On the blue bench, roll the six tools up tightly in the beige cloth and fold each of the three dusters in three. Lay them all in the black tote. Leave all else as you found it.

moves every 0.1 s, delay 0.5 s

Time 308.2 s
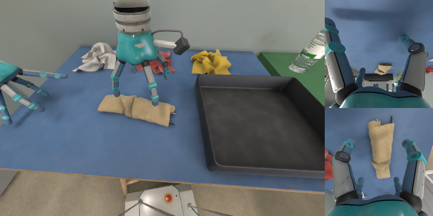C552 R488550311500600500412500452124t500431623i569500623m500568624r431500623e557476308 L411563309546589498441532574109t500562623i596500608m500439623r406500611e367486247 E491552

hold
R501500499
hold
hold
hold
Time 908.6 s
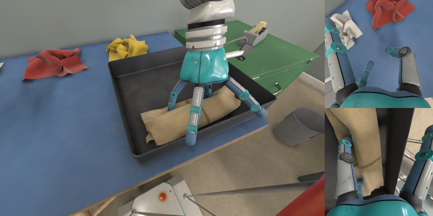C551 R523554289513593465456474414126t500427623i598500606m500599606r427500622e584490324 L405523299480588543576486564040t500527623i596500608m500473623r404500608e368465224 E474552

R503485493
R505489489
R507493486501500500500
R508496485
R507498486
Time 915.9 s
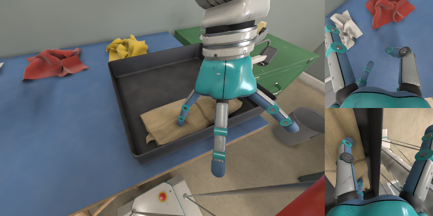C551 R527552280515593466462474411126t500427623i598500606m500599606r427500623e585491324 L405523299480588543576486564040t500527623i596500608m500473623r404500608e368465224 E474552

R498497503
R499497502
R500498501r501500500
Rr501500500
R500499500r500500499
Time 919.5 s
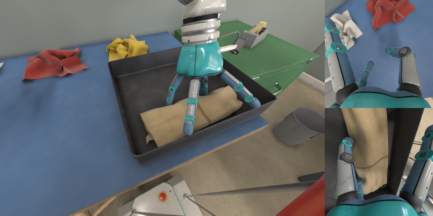C551 R522554293514593465458474413126t500427623i598500606m500599606r427500623e583490325 L405523299480588543576486564040t500527623i596500608m500473623r404500608e368465224 E474552

R502499494
R502499495
R502499496
hold
hold
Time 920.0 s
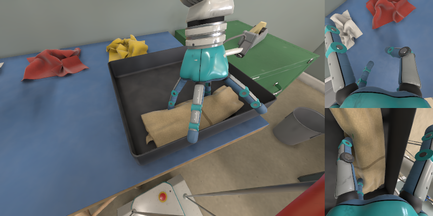C551 R523554290514593465458474413126t500427623i598500606m500599606r426500623e584490324 L405523299480588543576486564040t500527623i596500608m500473623r404500608e368465224 E474552

hold
hold
R501499497
R502499496
R502498495
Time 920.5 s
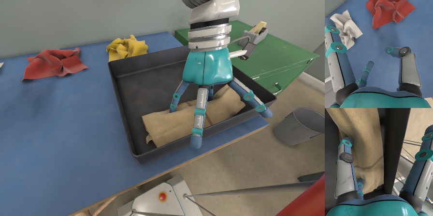C551 R524554288514593465458474413126t500427623i598500606m500599606r426500623e584491324 L405523299480588543576486564040t500527623i596500608m500473623r404500608e368465224 E474552

R502498495
R502499495
R502499495
R502498496
R502498496
hold
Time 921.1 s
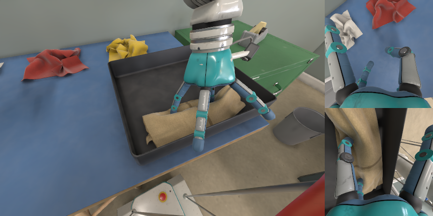C551 R524554286514593465458474413126t500427623i598500606m500599606r426500623e585491324 L405523299480588543576486564040t500527623i596500608m500473623r404500608e368465224 E474552

hold
hold
hold
hold
R501498498
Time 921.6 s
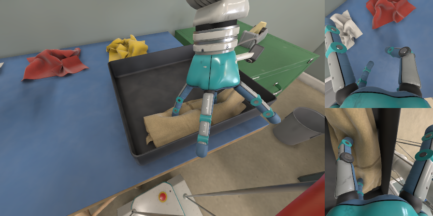C551 R525553285514593465458474413126t500427623i598500606m500599606r426500623e585491324 L405523299480588543576486564040t500527623i596500608m500473623r404500608e368465224 E474552

R501497498
R501496498
R501495497
R502494497
R502494497
R501495497
R501495497
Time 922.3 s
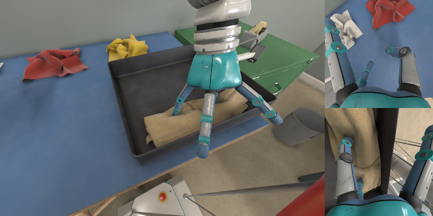C551 R525553284514593465458474413126t500427623i598500606m500599606r426500623e585491324 L405523299480588543576486564040t500527623i596500608m500473623r404500608e368465224 E474552

R502495496
R502496496
R501496496
R501496496
R501497497
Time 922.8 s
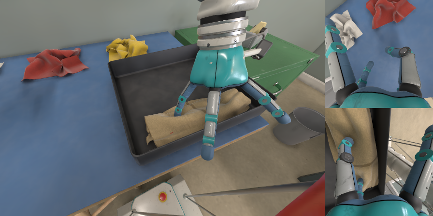C551 R526550283514593465458474413126t500427623i598500606m500599606r427500623e585490324 L405523299480588543576486564040t500527623i596500608m500473623r404500608e368465224 E474552

R501497498
R501498498
hold
hold
hold
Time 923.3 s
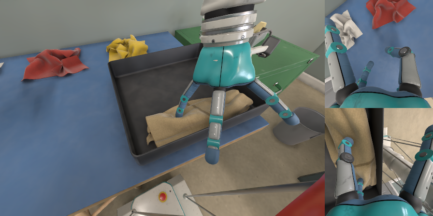C551 R526549281514593465458474413126t500427623i598500606m500599606r427500623e586489324 L405523299480588543576486564040t500527623i596500608m500473623r404500608e368465224 E474552

R501499498
R501498497
R502498496
R502498496
R502498496
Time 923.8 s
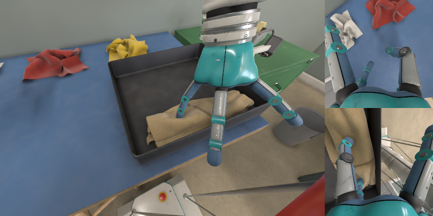C551 R526548281514593465458474413126t500427623i598500606m500599606r427500623e586489324 L405523299480588543576486564040t500527623i596500608m500473623r404500608e368465224 E474552

R502498495
R503499495
R503499495
R502499496
R502499496
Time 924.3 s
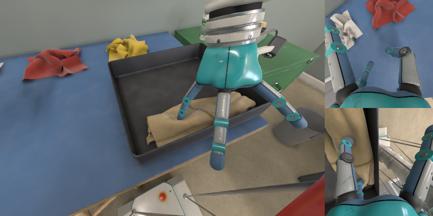C551 R527548279514593465458474413126t500427623i598500606m500599606r427500623e586490324 L405523299480588543576486564040t500527623i596500608m500473623r404500608e368465224 E474552

hold
R501499497
hold
hold
hold
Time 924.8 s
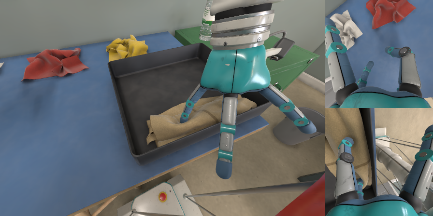C551 R528548277514593465458474413126t500427623i598500606m500599606r427500623e586490324 L405523299480588543576486564040t500527623i596500608m500473623r404500608e368465224 E474552

hold
hold
hold
hold
hold
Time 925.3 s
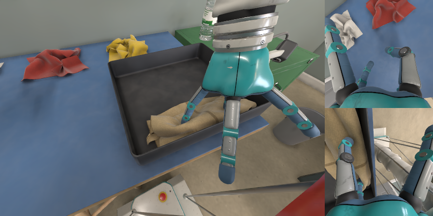C551 R528548276514593465458473413126t500427623i598500606m500599606r427500623e586490324 L405523299480588543576486564040t500527623i596500608m500473623r404500608e368465224 E474552

R500494500
R500488501
R499483504
R498482506501501500500
R496487508501505498500
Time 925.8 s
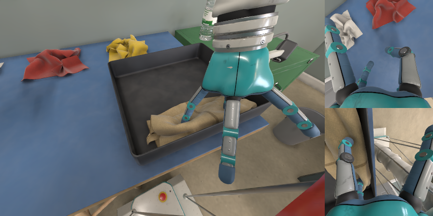C551 R528548276514593465458473413126t500427623i598500606m500599606r427500623e586490324 L405523299480588543576486564040t500527623i596500608m500473623r404500608e368465224 E474552

R495494510501509495500
R494499513501512494500
R493502516501513494500
R492502517501514493500
R491502518502514493500
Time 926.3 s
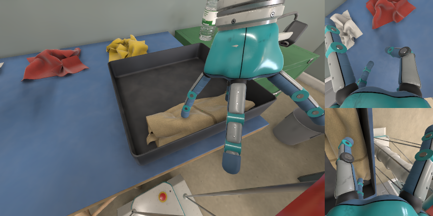C551 R527541279514593465457474414126t500427623i598500606m500599606r427500623e586486326 L405523299480588543576486564040t500527623i596500608m500473623r404500608e368465224 E474552

R491503518502514493500
R491503518501515493500
R492502518501515493500
R492502517502514493500
R492502516502513494500
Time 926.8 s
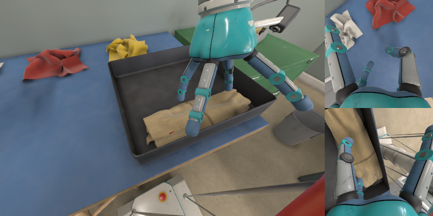C551 R524542287516592463434482427126t500427623i598500606m500599606r427500623e583485326 L405523299480588543576486564040t500527623i596500608m500473623r404500608e368465224 E474552

R493502514501511495500
R495501511501509496500
R496501508501506497500
R498500504501503498500e497495502
Re499496501
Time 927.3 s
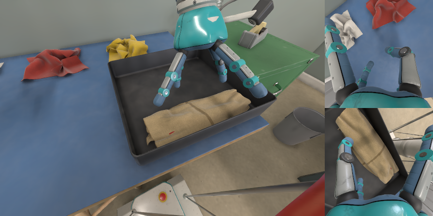C551 R519544299518590461414495449126t500427623i598500606m500599606r427500623e579484327 L405523299480588543576486564040t500527623i596500608m500473623r404500608e368465224 E474552

hold
hold
Rt500486492m500499501r501500499 L501499499
Rt500498499m500490508r509500502
Rt500501500m500481514r522500506
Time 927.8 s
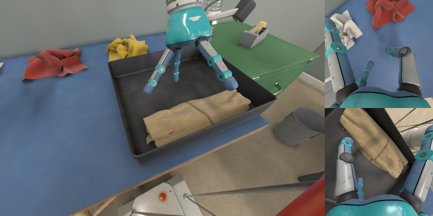C551 R517545303519590460409500458126t500427623i598500606m500599606r427500623e577483328 L405523299480588543576486564040t500527623i596500608m500473623r404500608e368465224 E474552

Rt500519508r522500505
Rt500533510m500479511r523500503
Rt500530508m500479510r523500501
Rt500521504m500478508r523500499
Rt500510500m500478506r522500497
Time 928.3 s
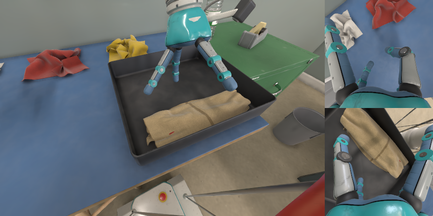C551 R517545303519590460409500458126t500421620i598500606m500594611r432500624e577484328 L406524299480588543576486564040t500527623i596500608m500473623r404500608e368465224 E474552

Rt500506499m500477504r522500495
Rt500506499m500478502r521500493
Rt500508498m500482500r520500492
Rt500510497m500487499r519500490
Rt500511495m500490498r518500489
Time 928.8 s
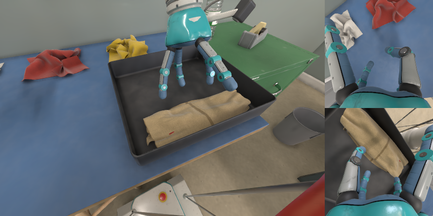C551 R517545303519590460409500458094t500456631i598500606m500563627r466500628e577484328 L406524299480588543576486564040t500527623i596500608m500473623r404500608e368465224 E474552

R500501499t500510495m500492498r517500487
R500503500m500493497r515500486
R500506500m500494497r514500485
R499509501m500494497r510500487
R499510501m500495497r506500489
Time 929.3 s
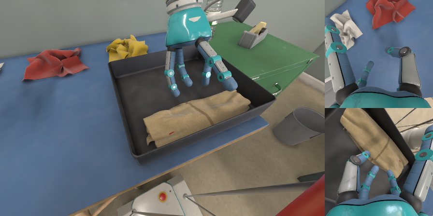C551 R517545303519590460409500458054t500469628i598500606m500536629r496500617e577484328 L406524299480588543576486564040t500527623i596500608m500473623r404500608e368465224 E474552

R500509501r503500492
R500508501r501500493
R499507501r500500493
R499506500r500500493
R500504500r500500493
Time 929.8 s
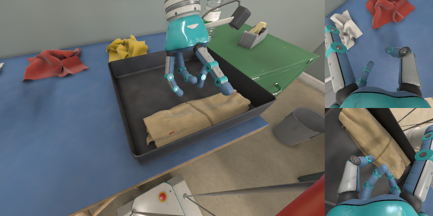C551 R517549303519590460409500458036t500477623i598500606m500526625r517500598e577486327 L406524299480588543576486564040t500527623i596500608m500473623r404500608e368465224 E474552

Rr499500493
Rr499500494
hold
hold
R500500499
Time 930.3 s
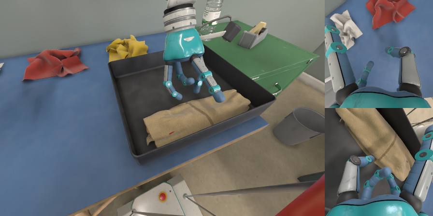C551 R516554304519590460409500458033t500477623i598500606m500523623r518500585e576488327 L406524299480588543576486564040t500527623i596500608m500473623r404500608e368465224 E474552

R500502500
R500504500
R500506500
R499506500
R499506500
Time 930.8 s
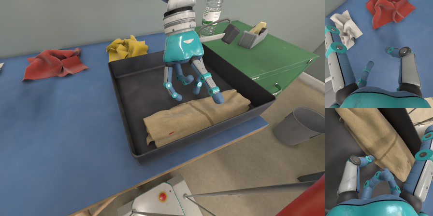C551 R516554304519590460409500458033t500477623i598500606m500523623r517500579e576489327 L406524299480588543576486564040t500527623i596500608m500473623r404500608e368465224 E474552

R500506499
R500506498
R501504497
R502501495
R503500495
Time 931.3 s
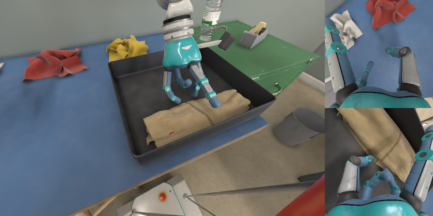C551 R516558304519590460409501458033t500477623i598500606m500523623r517500579e575490326 L406524299480588543576486564040t500527623i596500608m500473623r404500608e368465224 E474552

R502500497
R501499498
hold
hold
hold
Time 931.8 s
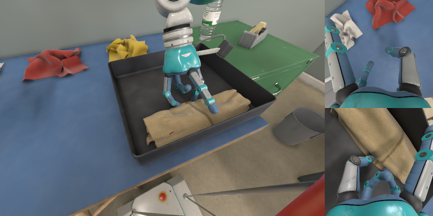C551 R517560303519590460409500458033t500477623i598500606m500523623r517500579e575492325 L406524299480588543576486564040t500527623i596500608m500473623r404500608e368465224 E474552

R500500500
R500502500
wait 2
Rt500517499m500491501
Rt500518499
R501501499t500515498
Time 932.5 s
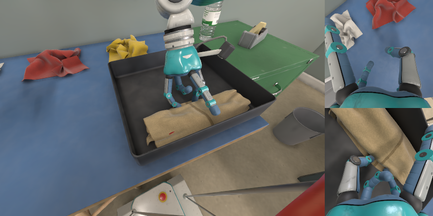C551 R517561302519590460409500458033t500477623i598500606m500523623r517500579e575492325 L406524299480588543576486564040t500527623i596500608m500473623r404500608e368465224 E474552

R503502499500501500500t500507498
hold
R503502500500500499500
hold
hold
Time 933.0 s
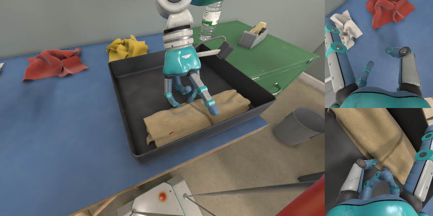C551 R516560302518590460409500458014t500493623i598500606m500519625r517500579e575492325 L406524299480588544576485564040t500527623i596500608m500473623r404500608e368465224 E474552

hold
R503501500
R503500501
R502499503
R500498504
R498497504m500496499
R497496504
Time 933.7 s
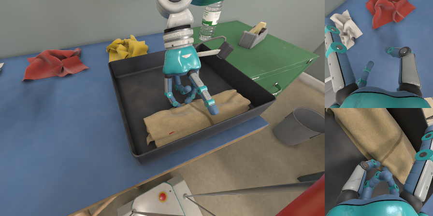C551 R516560302518590459409499458010t500495621i598500606m500518625r517500579e576492325 L406524299480588543576485564040t500527623i596500608m500473623r404500608e368465224 E474552

R498496504m500498500
R498497504
R498498504
R498497504
R498497504
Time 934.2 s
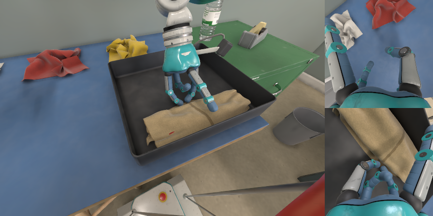C551 R516559305519590460409500458004t500495621i598500606m500513624r517500579e575492326 L406524299480588543576486564040t500527623i596500608m500473623r404500608e368465224 E474552

R498498503
R499498502
R499498501
hold
hold
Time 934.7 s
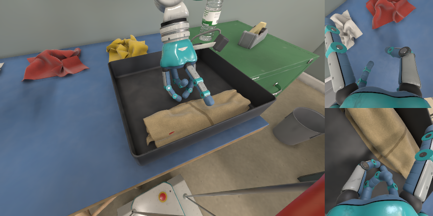C551 R514559307518590460409500458004t500495621i598500606m500512624r517500579e574491326 L406524299480588543576486564040t500527623i596500608m500473623r404500608e368465224 E474552

hold
Rt500493500m500503499
hold
Rt500494499
Rt500498499
Rt500500499
hold
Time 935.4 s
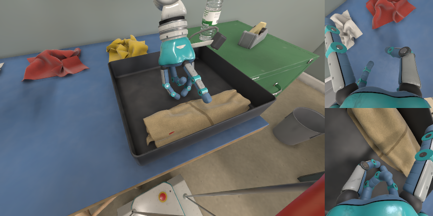C551 R514559308519590460409500458004t500495621i598500606m500512624r517500579e573491326 L406524299480588543576486564040t500527623i596500608m500473623r404500608e368465224 E474552

hold
Rt500499500
Rt500499501
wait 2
R501498500500496501500
R501498500499492503500
R500498499498489505500
R500497499498486506500
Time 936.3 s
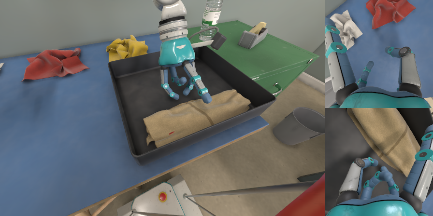C551 R514559308519590460409500458014t500488621i598500606m500515623r517500579e573491326 L406524299480588543576486564040t500527623i596500608m500473623r404500608e368465224 E474552

R500497499498484507500
R500497498498484507500
R500497498498484507500
R500497499498484507500
R500497500498484507500
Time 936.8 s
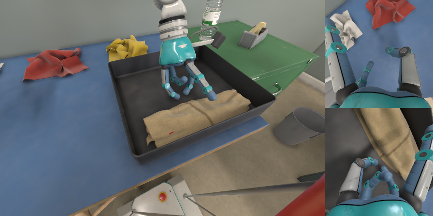C551 R514558308519590461417493444014t500488621i598500606m500515623r517500579e573491326 L406524299480588543576486564040t500527623i596500608m500473623r404500608e368465224 E474552

R500497500498485507500
R500497499498485507500e500496502
R500497498498484507500
R501497499498484506500
R501497499498484506500
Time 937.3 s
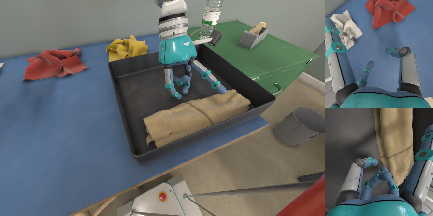C551 R514557308519591463440481422014t500488621i598500606m500515623r517500579e573490326 L406524299480588543576486564040t500527623i596500608m500473623r404500608e368465224 E474552

R500497499498484507500
R500497499498484507500
R501498499498485507500
R501498499498485507500
R500497499498484506500
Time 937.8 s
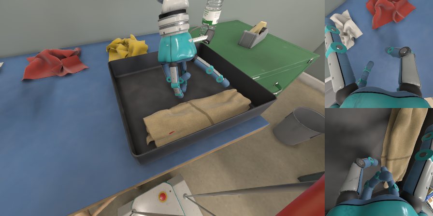C551 R514556308519592465469472409014t500488621i598500606m500515623r517500579e573489327 L406523299480588543576486564040t500527623i596500608m500473623r404500608e368465224 E474552

R500497499498484506500
R500497499498484507500
R501497499498485507500
R501497499498486506500
R500498499498487505500
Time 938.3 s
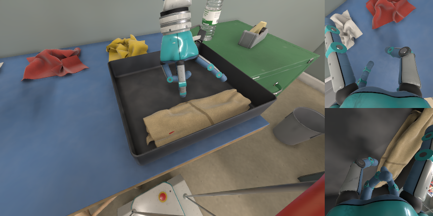C551 R514555308517593468505466406014t500488621i598500606m500515623r517500579e574488327 L406523299480588543576486564040t500527623i596500608m500473623r404500608e368465224 E474552

R500498499499490504500
R500498499499493503500
hold
R500498499500499501500
hold
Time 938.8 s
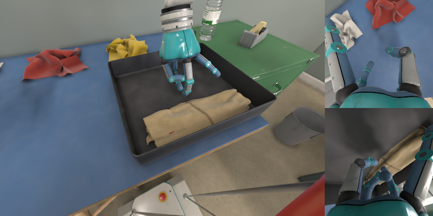C551 R514554308515594468534465413014t500488621i598500606m500515623r517500579e576488327 L406523299480588543576486564040t500527623i596500608m500473623r404500608e368465224 E474552

hold
R501501499
R501502498
R501504497
R501505497
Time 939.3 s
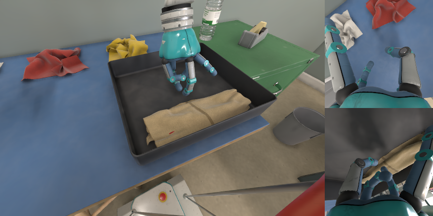C551 R513554307514594469539466415014t500488621i598500606m500515623r517500579e576488327 L406523299480588543576486564040t500527623i596500608m500473623r404500608e368465224 E474552

R502506497
R502506497
R502505496
R502504496
R502502496
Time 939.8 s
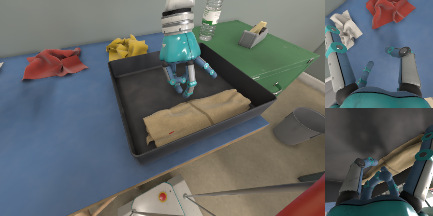C551 R514556307514594469539466415014t500488621i598500606m500515623r517500579e576489326 L406523299480588543576486564040t500527623i596500608m500473623r404500608e368465224 E474552

R501501497
hold
hold
hold
R501500499
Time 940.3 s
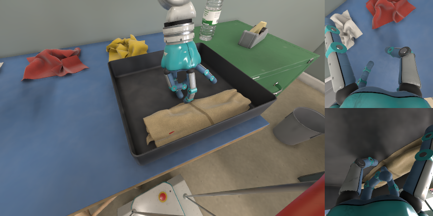C551 R515559305514594469539465415014t500488621i598500606m500515623r517500579e577491326 L406523299480588543576486564040t500527623i596500608m500473623r404500608e368465224 E474552

hold
R501500497
R502499496
R502499495t500501499
R502499495t500501498
R502499496t500500499
R502499497t500499501
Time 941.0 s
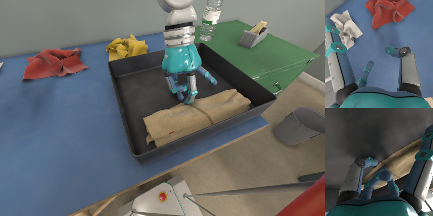C551 R515560305514594469539466415014t500488621i598500606m500515623r517500579e577492325 L406523299480588543576486564040t500527623i596500608m500473623r404500608e368465224 E474552

R502499497
hold
Rt500501499
R501499499t500503496
hold
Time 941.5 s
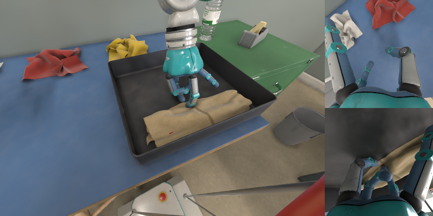C551 R516560302514594469539466415014t500488620i598500606m500515623r517500579e577492325 L406523299480588543576486564040t500527623i596500608m500473623r404500608e368465224 E474552

Rt500500499
Rt500498502
Rt500497503
Rt500498503
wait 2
R500498500t500502498
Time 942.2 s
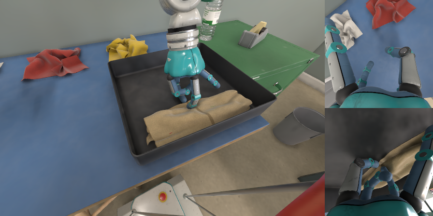C551 R516560302514594469539465415013t500489619i598500606m500515623r517500579e578492325 L406523299480588543576486564040t500527623i596500608m500473623r404500608e368465224 E474552

R501498501t500504495
R501497503t500503496
R501497504501500500500t500499500
R502498503506500503500t500497503
R503499501511500505500e509493501
R503500500510500505500t500500501
R502500500507500504500t500501499
R501501499504500502500t500501499
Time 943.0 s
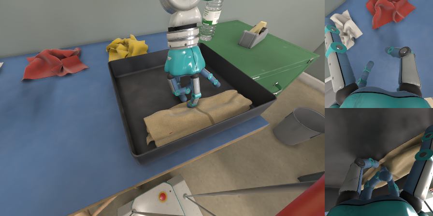C551 R516559303514594469539466415010t500491617i598500606m500515623r517500579e578491325 L406523299480588543576486564040t500527623i596500608m500473623r404500608e368465224 E474552

R501501499
hold
Rt500500501
hold
Rt500499501
